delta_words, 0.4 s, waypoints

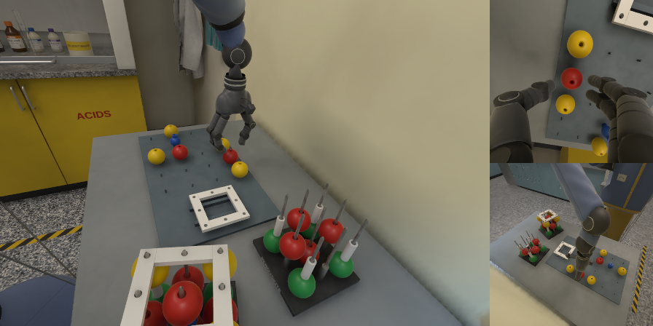R -9 381 632, 0 100 0, -82 0 -57, 56, tips 0 -40 176, 15 39 178, -15 39 178. Base. Camera 471, 5 59 81, 100 -9 0

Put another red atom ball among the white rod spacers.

R right 2 down 43 away 1 tipaway 0 open 1t500500500i500500500m500500500 B500500500
